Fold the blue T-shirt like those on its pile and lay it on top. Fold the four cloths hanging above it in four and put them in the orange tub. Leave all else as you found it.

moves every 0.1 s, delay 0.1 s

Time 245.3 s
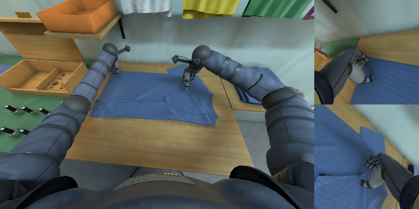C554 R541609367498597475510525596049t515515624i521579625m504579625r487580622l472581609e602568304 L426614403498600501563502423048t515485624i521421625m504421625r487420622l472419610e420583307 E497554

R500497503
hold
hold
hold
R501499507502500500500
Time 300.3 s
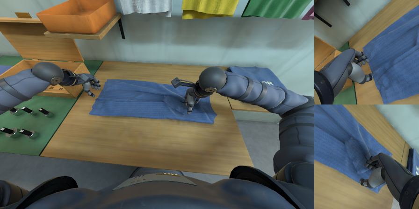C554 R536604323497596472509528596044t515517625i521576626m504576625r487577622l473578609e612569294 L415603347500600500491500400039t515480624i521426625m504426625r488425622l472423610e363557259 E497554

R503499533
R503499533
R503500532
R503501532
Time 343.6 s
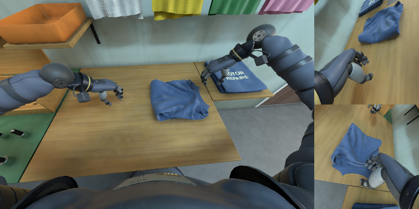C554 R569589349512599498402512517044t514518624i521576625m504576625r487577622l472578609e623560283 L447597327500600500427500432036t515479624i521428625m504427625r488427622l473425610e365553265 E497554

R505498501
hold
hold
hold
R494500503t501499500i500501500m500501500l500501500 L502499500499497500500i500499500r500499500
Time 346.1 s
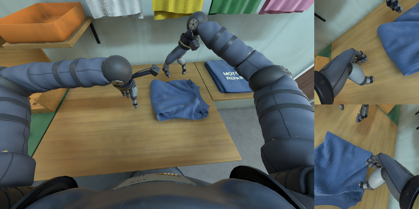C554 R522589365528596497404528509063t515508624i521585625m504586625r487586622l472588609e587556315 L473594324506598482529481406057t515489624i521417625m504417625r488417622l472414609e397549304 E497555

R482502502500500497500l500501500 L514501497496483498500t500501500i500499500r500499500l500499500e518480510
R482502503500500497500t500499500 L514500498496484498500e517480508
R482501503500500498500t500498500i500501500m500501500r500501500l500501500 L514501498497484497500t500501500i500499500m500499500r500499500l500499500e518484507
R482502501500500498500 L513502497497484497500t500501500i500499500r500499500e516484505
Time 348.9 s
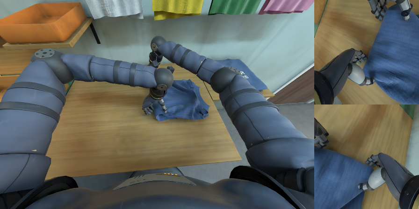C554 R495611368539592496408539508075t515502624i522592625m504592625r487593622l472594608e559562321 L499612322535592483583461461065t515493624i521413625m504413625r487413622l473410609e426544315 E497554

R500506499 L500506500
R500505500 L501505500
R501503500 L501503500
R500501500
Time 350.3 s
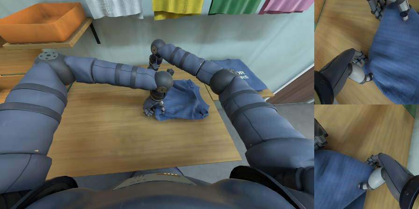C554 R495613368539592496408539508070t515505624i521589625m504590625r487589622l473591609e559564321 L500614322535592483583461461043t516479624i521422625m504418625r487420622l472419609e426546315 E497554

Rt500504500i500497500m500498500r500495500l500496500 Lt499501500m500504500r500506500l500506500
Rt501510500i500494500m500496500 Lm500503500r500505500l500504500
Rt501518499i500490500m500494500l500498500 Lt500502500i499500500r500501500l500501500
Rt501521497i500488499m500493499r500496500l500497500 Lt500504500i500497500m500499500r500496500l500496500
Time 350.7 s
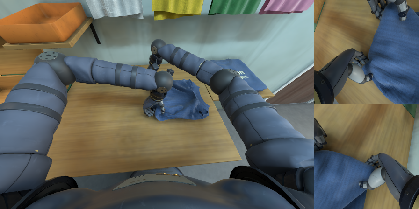C554 R495613368539592496408539508054t516515624i521583625m504586625r487584622l473585609e559564321 L499614322535592483583461461040t515480624i521425625m504423625r487428622l472426609e426546315 E497554

Rt500513498m500492499r500494500l500494500 Lt500507500i500495500m500496500r500492500l500492500
Rt500505500i500494500m500492500r500491500l500491500 Li500495500r500492500l500492500
Rt500499501r500491500l500492500 Li500497500
Rt500497501m500496500r500493500l500494500 Lt500500501i500501500m500501500r500500499l501500500
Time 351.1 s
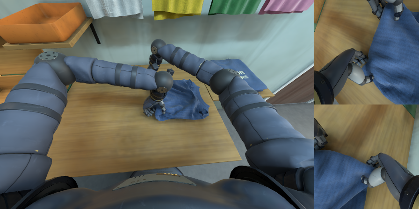C554 R495613368539592496408539508033t516527623i521574625m504577625r487576622l473578609e559564321 L500614322535592483583461461051t515486624i521420625m504419625r487420622l472418609e426546316 E497554

Rt500496501i500501500m500499500r500498500l500498500 Lr500502500l500502500
Rt499491501i500505500m500503500r500505500l500505500 Lt500497500i500501500m499500500r500505500l500505500
Rt499487500i500508500m500506500r500510500l500507500 Lt500492499i500503500m500501500r500505500l500505500
Rt500488500i500507500m500506500r500510500l500507500 Lt501490499i500504500
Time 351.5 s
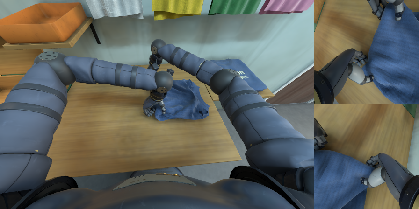C554 R495613368539592496408539508044t515519624i521578625m504578625r487577622l473579609e559564321 L500614322535592483583461461047t515483624i521421625m504420625r487424621l472422609e426546315 E497554

Rt500493500l500505500 Lt500494500i500503500m500502500r500502500l500502500
Ri500502500l500504500 Li500502500m500502500r500502500l500503500
Lm500502500r500503500l500503500
Rt500502500i500498500m500499500r500498500l500499500 Li500502500m500502500r500503500l500503500
Rt500505500r500494500l500494500 Lt500501500i500501500r500501500l500501500
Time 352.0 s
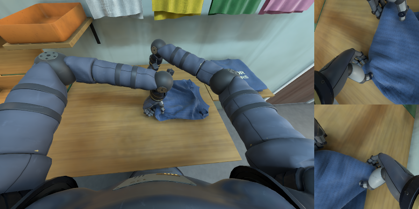C554 R495613368539592496408539508055t515511624i521582625m504582625r487583622l473584609e559564321 L499614322535592483583461461038t515477624i521425625m504423625r487427621l472425609e426546315 E497554

Rt500502500i500499500r500498500l500497500 Lt500502500m500502500r500499500l500499500
Rt500502500i500499500r500495500l500496500 Lt500503500r500497500l500497500
Rt500509499i500495500m500498500r500496500l500497500
Rt500502500i500497500m500496500r500499500l500499500
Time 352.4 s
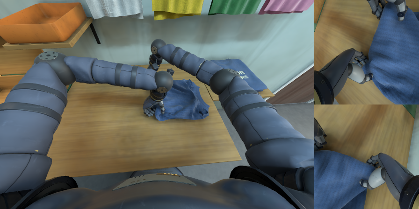C554 R495613368539592496408539508051t515515624i521580625m504581625r487578622l473579609e559564321 L499614322535592483583461461039t515480624i521425625m504425625r487426621l472424609e426546315 E497554

Rt500507500i500496500m500498500r500497500l500498500
Rt500497500i500501500m500498500r500502500l500502500
Rt500500501i500499500r500499500l500499500 Lt500499500i501502500m500501500r500501500l500502500
Rt500503500i500498500r500496500l500496500 Lt500495500i500503500r500505500l500505500
Rt501512498i500493499m500497499 Lt501487498i500507499m500503500
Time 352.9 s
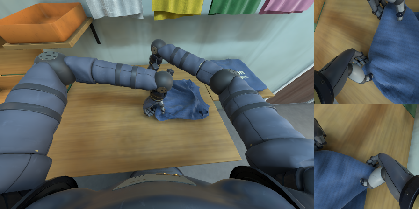C554 R495613368539592496408539508043t515519624i521577625m504577625r487576622l472578609e559564321 L499614322535592483583461461039t515480624i521426625m504426625r487426621l472424609e426546315 E497554

Rt501518496i500490498m500495499 Lt502479495i499510498m500505499r500504500
Rt501514497i500492499r500497500l500497500 Lt501482495i500510498m500506499r500503500l500503500
Rt501510498i500494499m500496500r500497500l500497500 Lt501489497i500507499m500505499r500504500l500504500
Rt500504499m500496500r500496500l500496500 Lt500496500m500504500r500505500l500505500
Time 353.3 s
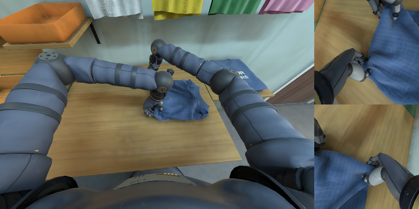C554 R495613368539592496408539508018t516536621i521567624m504572624r487570622l472572609e559564321 L500614322535592483583461461011t516460620i521436624m504432624r487432621l472430609e426546315 E497554

Rt500503500i500496500m500496500r500496500l500496500 Lt500499501m500503500
Rr500496500l500496500 Li500503500m500503500r500504500l501504500
Rt500507498i500494499m500496500 Lt500497500i500504500m500503500r500503500
Ri500494499m500496500r500497500l500497500 Li500504499m500503500r500503500l500503500
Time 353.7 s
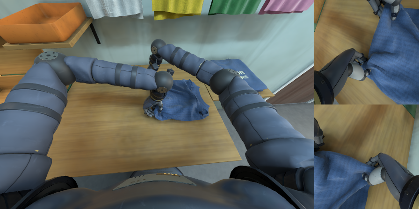C554 R495613368539592496408539508012t516539621i521563624m504568624r487566622l472568609e559564321 L500614322535592483583461461009t516460621i521437624m504435624r487437621l473435609e426546315 E497554

Rt501509497i500493498m500495499r500497500l500497500 Lt501492497i500507498m500504499r500503500l500503500
Rt501508497r500497500l500497500 Li500507498m500504499r500503500l500503500
Rt501509497i499493498m500497499r500497500 Lt501490496i500508498m500504499
Rl500498500
Rt501509497m500497500 Lt501490496i499509497m500503499r500501500l500501500
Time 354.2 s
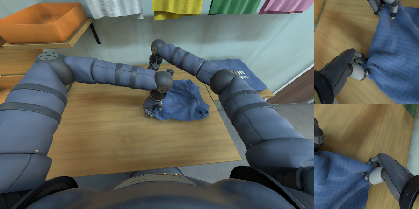C554 R495613368539592496408539508007t516541621i520562624m504564623r487562622l472564609e559564321 L499614322535592483583461461005t517459621i521439624m504439624r487440621l473439609e426546315 E497554

Ri500492498 Lt501489496m500503499
Rt501510497r500498500l500499500 Lr500501500l500501500
Ri500491498m501497499 Li500509498
Rt501511496l500498500 Lt501489496m500504499r500502500l500501500
Ri500490497m500496499r500498499
Lt501488496i499510497r500502500l500501500
Rt501512495m500496499l501499500 Lt501487495m500504499r500502500l500501500
Ri499490497 Ll500501500
Li500511497m500505499l500501500
Rm500496499r500498500 Lt501487495l500501500
Ri500489497l500499500 Li500511496r500502500l500501500
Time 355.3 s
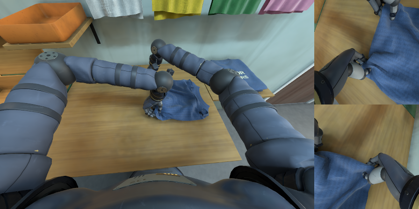C554 R495613368539592496408539508005t516541622i521562625m504562624r487559622l473560609e559564321 L499614322535592483583461461004t517459622i521440625m504440625r487443622l472442609e426546316 E497554

Lt501485494i499512496m501505498l500501500
Rt501513495 Ll500501500
Rm500496498
R501499500i499489496
R501495500r500498500l500499500 L501495499
R501490501 L501490499m500505498l500501500
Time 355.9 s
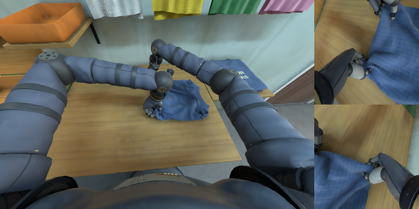C554 R495612368539592496408539508005t516541622i521561625m504562624r487558622l473559609e559563321 L500614322535592483583461461004t517459622i521440625m504441625r487444622l472443609e426545315 E497554

R503484502 L502483498e501487499
R504481502e504487501 L503479498r500502499
R505479502 L505477497
R506478502 L506477498
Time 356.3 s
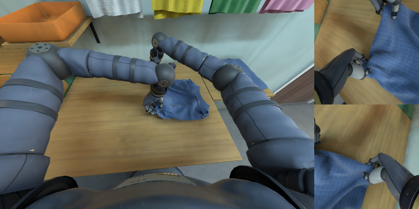C554 R496606369539592496408539508005t516541622i521561625m504562624r487558622l473558609e559560321 L501606321535592483583461461003t517459622i521440625m504441625r487445622l472444609e427541315 E497555

R506480501 L506479498
R507479502 L507479498
R509479502 L508479498
R510479502 L509479498
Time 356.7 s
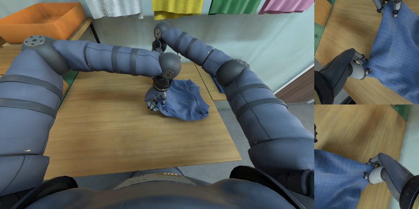C554 R499597370539592496408539508005t516541622i521561625m504562624r487558622l473558609e561555321 L503597321535592483583461461003t517459622i521440625m504441625r487445622l472444609e429536315 E497554

R509482502 L509482498
R508485502 L508485499e508485498
R506490502 L506489499e507483497
R505493501 L505492499e505486497
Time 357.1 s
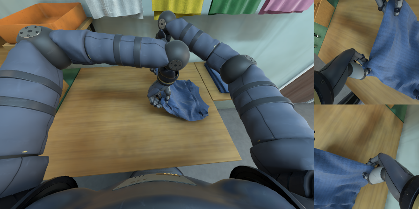C554 R503590371539592496408539508005t516541622i521561625m504562624r487558622l473558609e563552321 L507590320535592483583461461003t517459622i521440625m504441625r487445622l472444609e432531314 E497554

hold
hold
hold
hold
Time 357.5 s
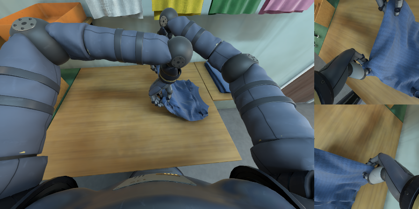C554 R504588371539592496408539508005t516541622i521561625m504562624r487558622l473558609e564551321 L508588320535592483583461461003t517459622i521440625m504441625r487445622l472444609e434527314 E497554

hold
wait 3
R500499500 L500499500
R500497500 L500498500
R500494500e501493500 L500494499e500494500
